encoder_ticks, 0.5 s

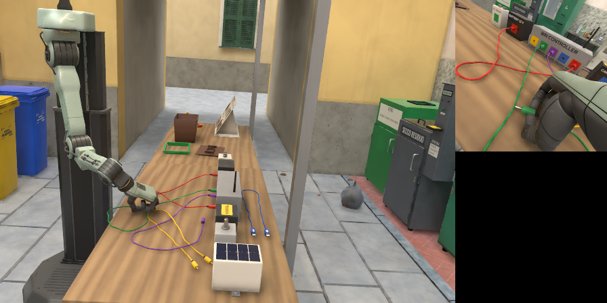R joints -39 16 81 41 -93 -60, 354 411 -3, -24 -5 -97, -31 95 3, 2, tips 23 40 128, 24 69 130, 8 52 82, -14 48 73. Torso joints 690. Base. Camera 1723 696 697, -96 3 -29, 1 100 7
1604,2234,2970,2511,990,1360,2,23,40,128,24,69,130,8,52,82,-14,48,73,690,0,0,2048

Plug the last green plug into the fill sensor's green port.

1565,2205,3101,2481,966,1498,0,24,51,124,27,58,125,8,53,77,-14,50,68,690,0,0,2048
